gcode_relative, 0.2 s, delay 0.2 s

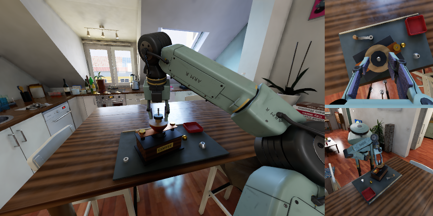R 645 129 181, 37 7 -93, 22 -98 1, 49. Base. Head 13 19. Camera 247 21 352, 92 21 -32, 22 -97 0

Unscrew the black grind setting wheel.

G91 G1 X1.1 Y-0.7 Z0.1 A0.4 B0.5 C8.4 S37.0
